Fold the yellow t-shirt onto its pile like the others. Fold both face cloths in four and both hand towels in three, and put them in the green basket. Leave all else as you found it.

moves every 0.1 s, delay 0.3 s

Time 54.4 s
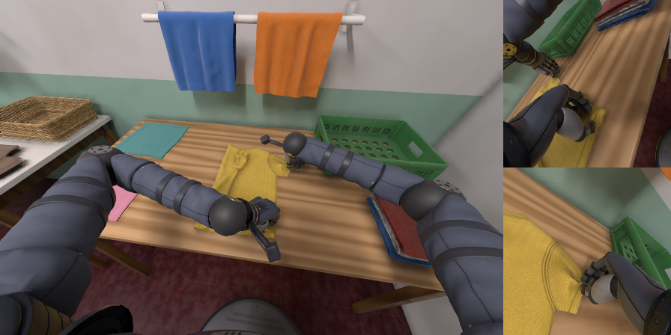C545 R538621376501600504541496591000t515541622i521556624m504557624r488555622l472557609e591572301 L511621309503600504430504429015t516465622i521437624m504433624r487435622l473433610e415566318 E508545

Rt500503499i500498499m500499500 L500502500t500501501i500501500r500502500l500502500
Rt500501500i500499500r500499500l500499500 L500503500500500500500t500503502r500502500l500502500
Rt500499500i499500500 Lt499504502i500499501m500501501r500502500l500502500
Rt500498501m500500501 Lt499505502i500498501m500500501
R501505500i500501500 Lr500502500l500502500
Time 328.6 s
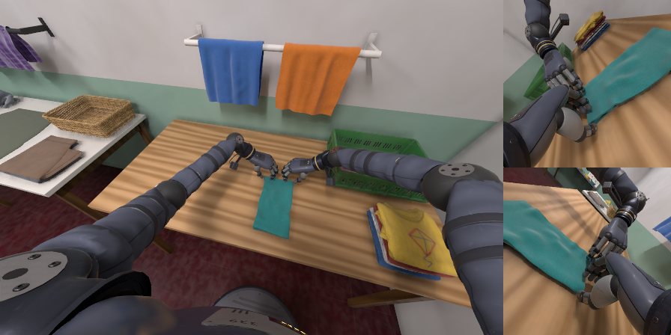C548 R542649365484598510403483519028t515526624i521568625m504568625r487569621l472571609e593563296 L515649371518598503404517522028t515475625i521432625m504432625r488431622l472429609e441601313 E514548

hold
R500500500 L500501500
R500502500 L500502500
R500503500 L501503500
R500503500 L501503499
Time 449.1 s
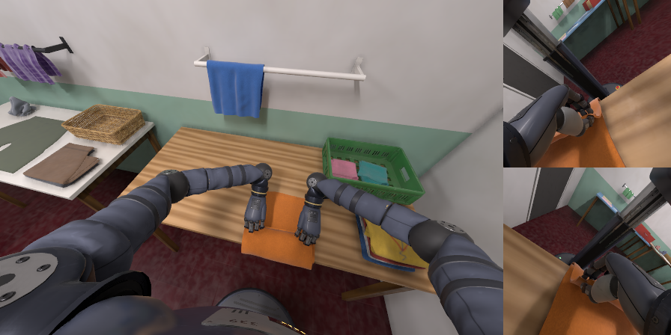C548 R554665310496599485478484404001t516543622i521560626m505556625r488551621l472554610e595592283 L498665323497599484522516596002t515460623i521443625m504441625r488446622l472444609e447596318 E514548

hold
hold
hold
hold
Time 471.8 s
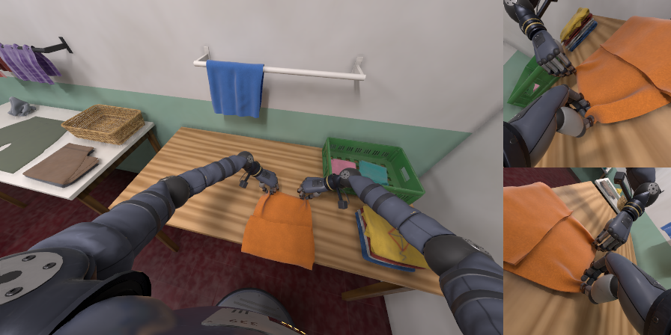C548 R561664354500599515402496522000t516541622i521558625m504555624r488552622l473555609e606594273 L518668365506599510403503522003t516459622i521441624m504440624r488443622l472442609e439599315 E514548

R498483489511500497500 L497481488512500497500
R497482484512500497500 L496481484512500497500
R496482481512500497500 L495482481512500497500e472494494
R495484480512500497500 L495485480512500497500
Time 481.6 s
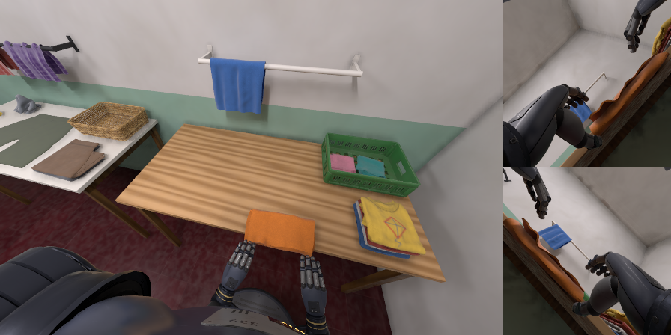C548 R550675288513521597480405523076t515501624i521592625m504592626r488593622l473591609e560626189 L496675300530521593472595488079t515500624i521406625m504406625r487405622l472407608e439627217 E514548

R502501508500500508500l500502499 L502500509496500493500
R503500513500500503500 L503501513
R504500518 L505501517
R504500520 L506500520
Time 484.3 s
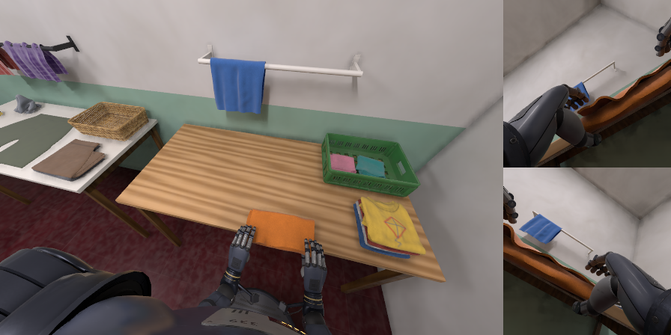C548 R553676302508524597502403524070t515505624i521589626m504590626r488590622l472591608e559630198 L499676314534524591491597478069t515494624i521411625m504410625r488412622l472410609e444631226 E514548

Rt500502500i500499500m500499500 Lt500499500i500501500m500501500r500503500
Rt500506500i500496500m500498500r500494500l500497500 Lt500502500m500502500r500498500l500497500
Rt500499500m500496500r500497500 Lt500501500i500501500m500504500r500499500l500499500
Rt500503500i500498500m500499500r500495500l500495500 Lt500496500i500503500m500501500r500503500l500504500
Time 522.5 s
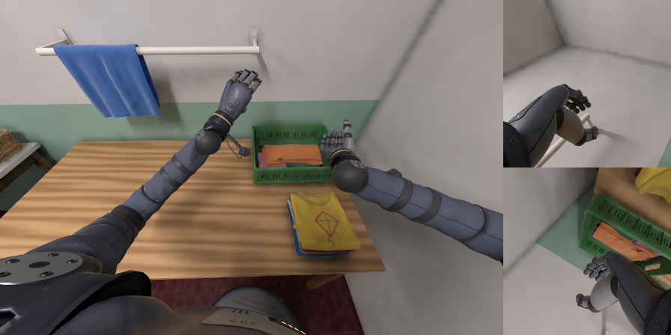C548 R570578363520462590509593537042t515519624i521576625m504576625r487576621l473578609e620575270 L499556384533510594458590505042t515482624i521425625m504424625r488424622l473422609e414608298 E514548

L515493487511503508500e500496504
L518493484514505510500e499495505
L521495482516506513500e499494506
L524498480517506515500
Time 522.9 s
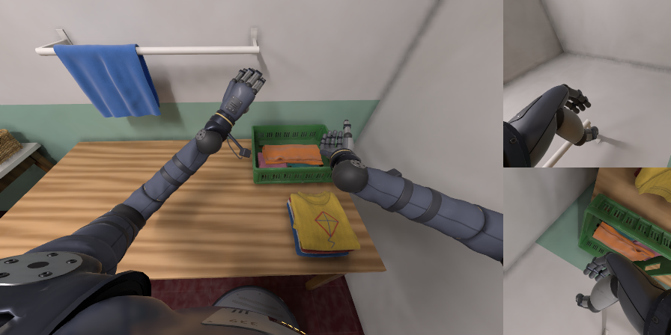C548 R570578363520462590509593537042t515519624i521576625m504576625r487576621l473578609e620575270 L503553381535504593451586515042t515482624i521425625m504424625r488424622l473422609e414607299 E514548

L526502478518506518500
L527508476519507521500
L526514477519506523500e498490508
L524521480519505525500e500491508
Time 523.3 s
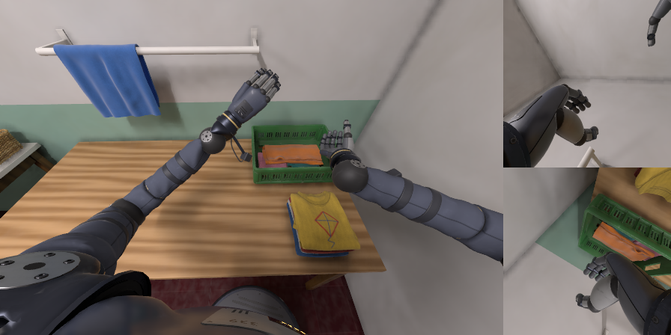C548 R570578363521462590509593537042t515519624i521576625m504576625r487576621l473578609e620575270 L513551372544489589437567539042t515482624i521425625m504424625r488424622l473422609e414604302 E514548

L521527485520504528500e500490508
L517531490520502530500e499489509
L511535495518500530500e499488509
L505536502518497530500
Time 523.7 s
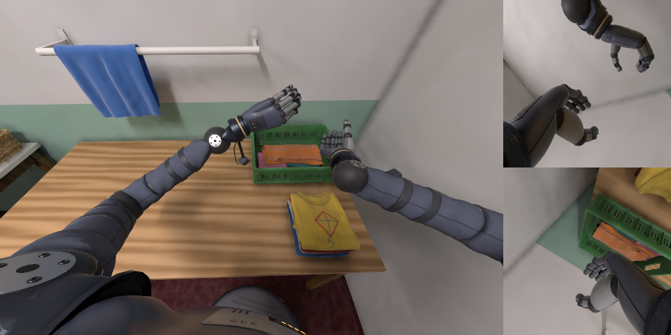C548 R570578363521462590509593537042t515519624i521576625m504576625r487576621l473578609e620575270 L525559362556483581423526559042t515482624i521425625m504424625r488424622l473422609e413599306 E514548

L498534509518495530500
L491531515517493529500e497486508
L485527520516490528500e497486507
L481521523516488525500e498488506
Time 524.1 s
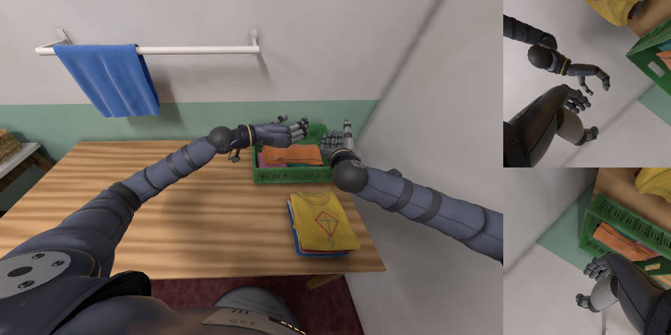C548 R570578363521462590509593537042t515519624i521576625m504576625r487576621l473578609e620575270 L530575362561488578423472557042t515482624i521425625m504424625r488424622l473422609e413595309 E514548

L478514524515487522500e498489506
L476508524514487520500e499490506
L476501522514487518500e499490505
L477497520513488515500e499491504
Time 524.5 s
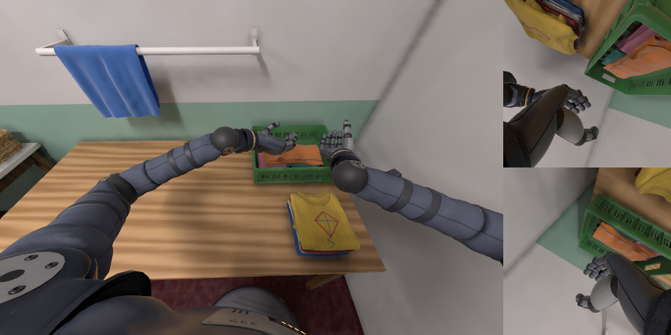C548 R570578363521462590509593537042t515519624i521576625m504576625r487576621l473578609e620575270 L522586371552492585436430533042t515482624i521425625m504424625r488424622l473422609e411589312 E514548

L479495517512489511500e499493503
L482494514510490509500e500495503
L485494510508492507500e500496502
L489494507506494505500e500497501
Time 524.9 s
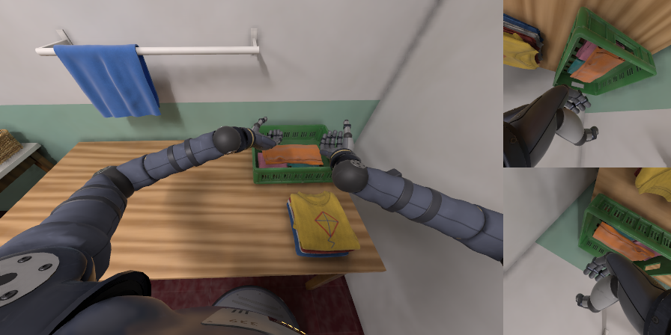C548 R570578363521462590509593537042t515519624i521576625m504576625r487576621l473578609e620575270 L511586381538485591453412506042t515482624i521425625m504424625r488424622l473422609e410585314 E514548

L493495504504496503500e501497501
L497498502
L499500500500499500500
hold
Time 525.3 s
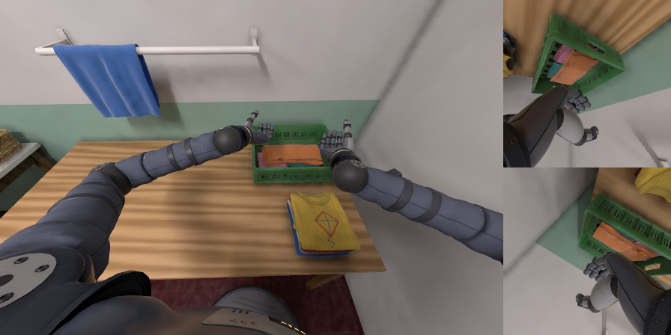C548 R570578363520462590509593537042t515519624i521576625m504576625r487576621l473578609e620575270 L504583385530478593462408490042t515482624i521425625m504424625r488424622l473422609e410584314 E514548

L501500500
hold
B500500499
B499500494
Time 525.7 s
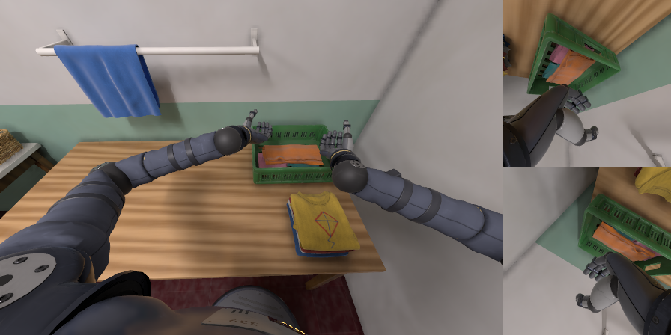C548 R570578363521462590509593537042t515519624i521576625m504576625r487576621l473578609e620575270 L504583385529478593462408489042t515482624i521425625m504424625r488424622l473422609e410584315 E514548

B498500485
B496500477
B495500470
L501500499 B495500463
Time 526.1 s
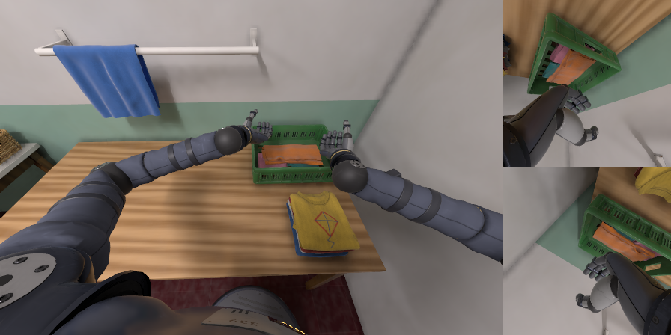C548 R570578363520462590509593536042t515519624i521576625m504576625r487576621l473578609e621575268 L504583385529478593462408490042t515482624i521425625m504424625r488424622l473422609e411584315 E514548

R501499499 L501500499 B494500456
B492500450
R501500499 B491500444
L501499499 B491501438
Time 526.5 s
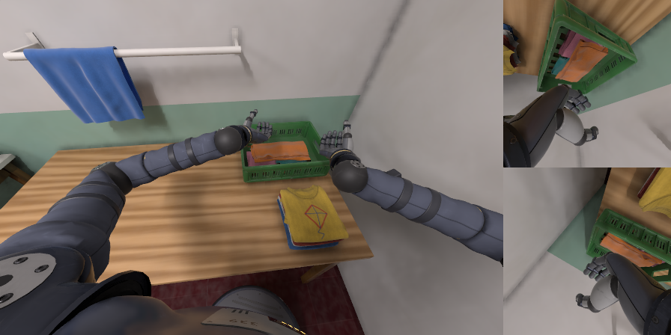C548 R570578363521462590509593537042t515519624i521576625m504576625r487576621l473578609e621575267 L504583385529478593462408489042t515482624i521425625m504424625r488424622l473422609e412584316 E514548

L501499499 B490501433
R501500500 B489501430
B489501427
L500499499 B488501424
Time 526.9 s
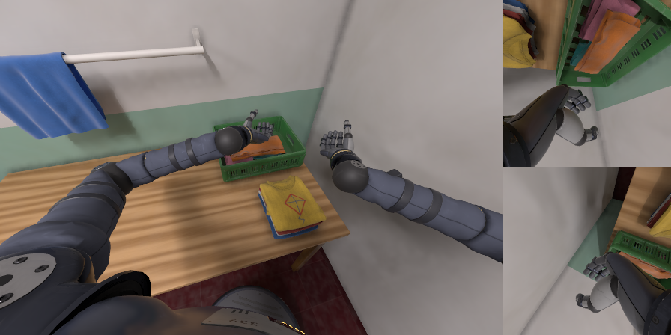C548 R570578363521462590509593537042t515519624i521576625m504576625r487576621l473578609e622575266 L504583385529478593462408489042t515482624i521425625m504424625r488424622l473422609e413584317 E514548

B488501421
B488501419
B487501418
L500500500 B487501418
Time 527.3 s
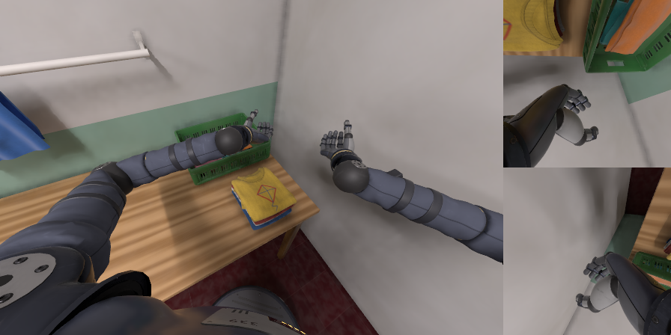C548 R570578363520462590509593537042t515519624i521576625m504576625r487576621l473578609e622575265 L505583385529478593462408490042t515482624i521425625m504424625r488424622l473422609e414584317 E514548

B488501419
B488501420
B488501422
B488501425
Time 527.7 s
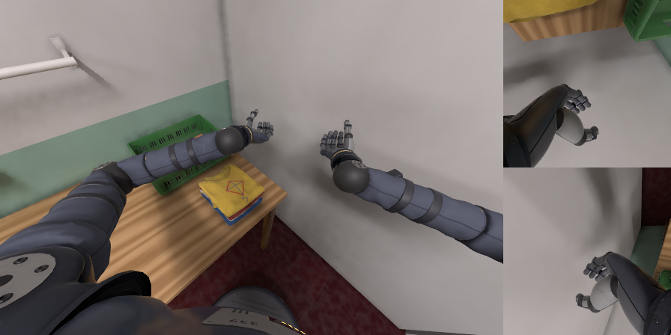C548 R570578363520462590509593537042t515519624i521576625m504576625r487576621l473578609e622575265 L505583385529478593462408489042t515482624i521425625m504424625r488424622l473422609e414584317 E514548

B489501429
B490501433
L499500500 B491501437
B491501442
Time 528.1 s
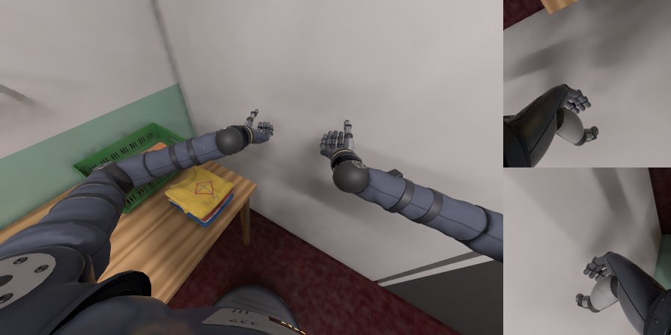C548 R570578363520462590509593537042t515519624i521576625m504576625r487576621l473578609e622575265 L505583385529478593462408489042t515482624i521425625m504424625r488424622l473422609e413584317 E514548

R499500500 L499500500 B492501448
B493501454
B494501461
B495500468
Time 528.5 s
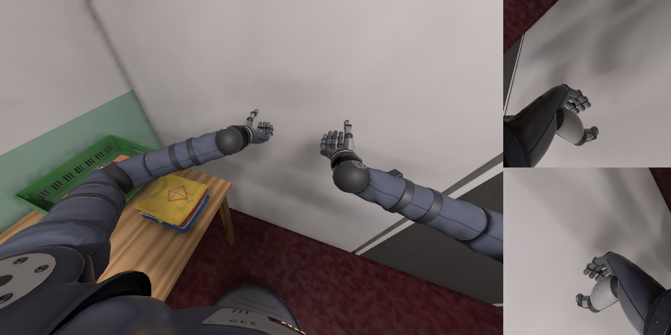C548 R570578363520462590509593537042t515519624i521576625m504576625r487576621l473578609e621575266 L504583385529478593462408489042t515482624i521425625m504424625r488424622l473422609e413584316 E514548

R499500501 B496500475
L498500500 B497500481
B499500489
R499500500 L498500500 B499500496
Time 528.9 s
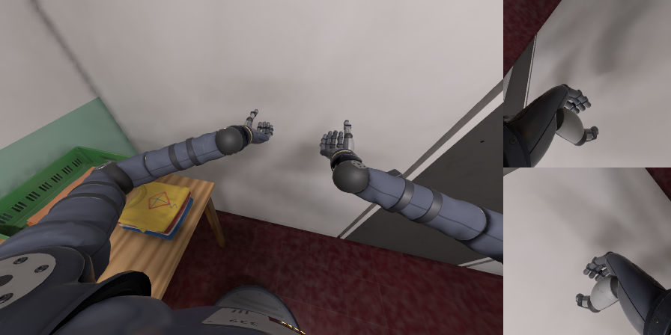C548 R570578363520462590509593537042t515519624i521576625m504576625r487576621l473578609e621575268 L504583385529478593462408489042t515482624i521425625m504424625r488424622l473422609e412584315 E514548

R499500501 B493500500
B482500500
L500498497 B471500501
B461500502
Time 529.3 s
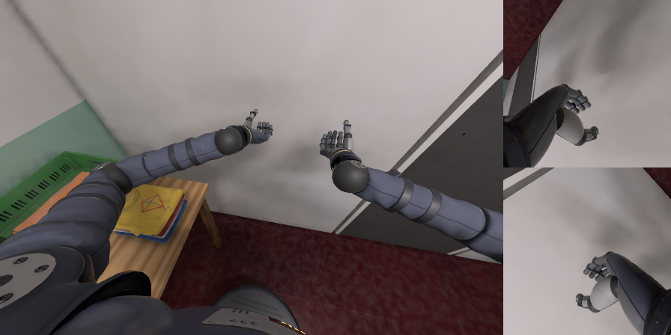C548 R570578363520463590509593536042t515519624i521576625m504576625r487576621l473578609e620575269 L504583385529478593462408490042t515482624i521425625m504424625r488424622l473422609e410584313 E514548

B453500502
B446500501
B440500501
B436500501
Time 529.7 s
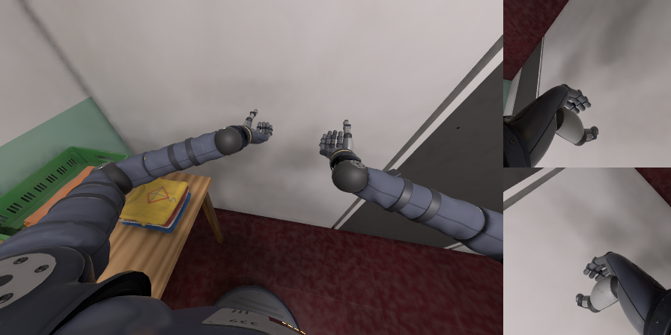C548 R570578363521462590509593537042t515519624i521576625m504576625r487576621l473578609e619575267 L504583385529478593462408490042t515482624i521425625m504424625r488424622l473422609e410584312 E514548

B435500501
B436500500
B438500500
B442500500
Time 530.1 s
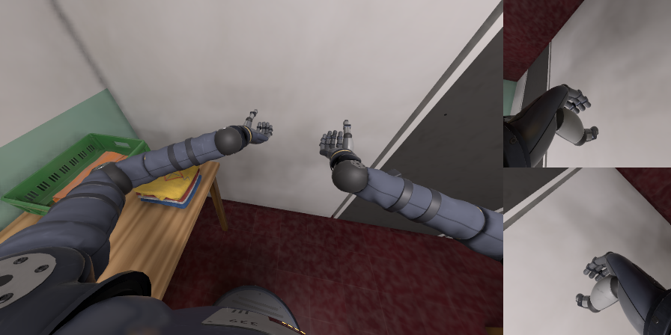C548 R570578363520462590509593537042t515519624i521576625m504576625r487576621l473578609e619575266 L504583385529478593462408489042t515482624i521425625m504424625r488424622l473422609e410584311 E514548

B448500500
B456500500
B466500500
B476500500
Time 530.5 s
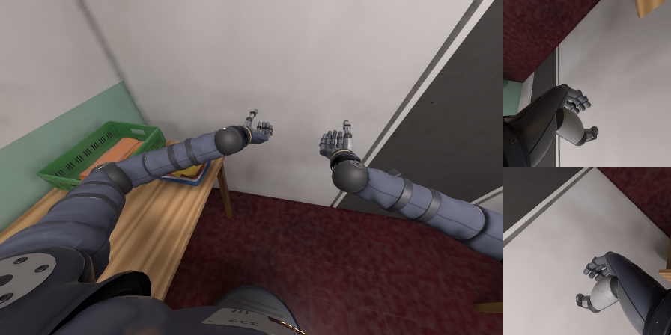C548 R570578363520462590509593537042t515519624i521576625m504576625r487576621l473578609e620575267 L504583385529478593462408489042t515482624i521425625m504424625r488424622l473422609e410584312 E514548

B487500500
B496500501
B500500504
B501500510
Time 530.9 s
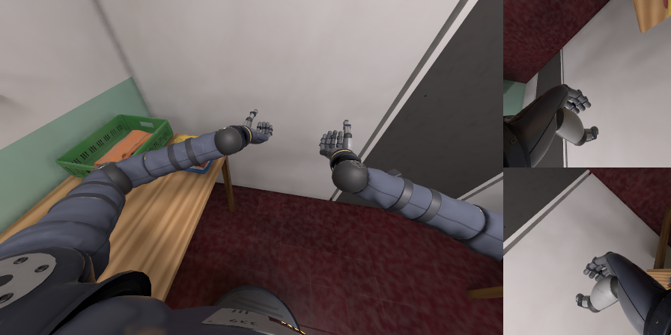C548 R570578363520462590509593537042t515519624i521576625m504576625r487576621l473578609e620575270 L504583385529477593462408489042t515482624i521425625m504424625r488424622l473422609e410584315 E514548

B501500518
B500500525
R498499500 L498500500 B500500531
L498500500 B501500536
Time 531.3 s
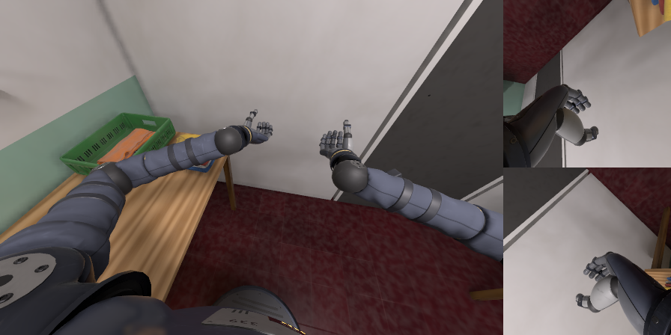C548 R570578363521463590509593537042t515519624i521576625m504576625r487576621l473578609e620575271 L504583385529478593463408490042t515482624i521425625m504424625r488424622l473422609e409584314 E514548

R499500501 B501500542
B501500548
B501500554
B501500558
